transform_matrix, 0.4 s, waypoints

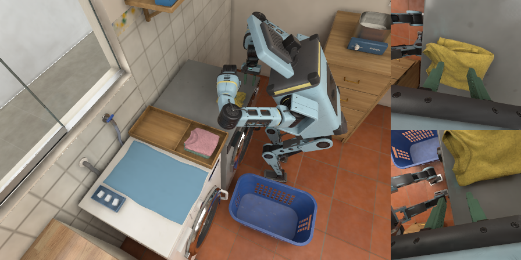R 330 -54 938, -1 27 -96, 99 -12 -4, 40. L 421 71 939, -4 -10 -99, 99 -13 -3, 46. Base. Camera 244 1070 2023, 24 -53 -82, -95 -28 -10
right matrix: 0.130 0.992 -0.006 0.330 0.956 -0.123 0.268 -0.054 0.265 -0.041 -0.964 0.938; gripper: 0.040
left matrix: 0.125 0.991 -0.039 0.421 0.986 -0.129 -0.105 0.071 -0.109 -0.025 -0.994 0.939; gripper: 0.046
base: 0.000 0.000 0.000

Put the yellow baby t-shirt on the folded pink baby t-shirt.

right matrix: 0.130 0.992 -0.006 0.330 0.955 -0.123 0.268 -0.054 0.265 -0.041 -0.963 0.938
left matrix: 0.129 0.992 -0.001 0.470 0.992 -0.129 -0.006 0.037 -0.006 0.000 -1.000 0.934; gripper: 0.047
